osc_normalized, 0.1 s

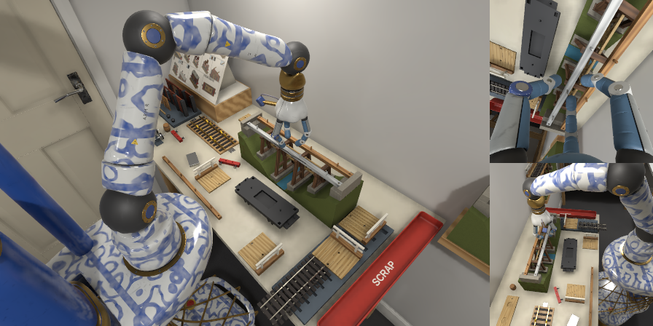R 519 -96 213, -3 1 -100, 96 -27 -4, 35, tips 0 -26 147, 22 12 146, -22 12 146. Base. Camera -23 -452 778, 49 51 -71, 64 -76 -10

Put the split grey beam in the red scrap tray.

[0.026, 0.012, -0.013, -0.001, 0.004, 0.033, 0.51, 0.000, 0.000, 0.000, 0.000, 0.000, 0.000, 0.000, 0.000, 0.000, 0.000, 0.000, 0.000]
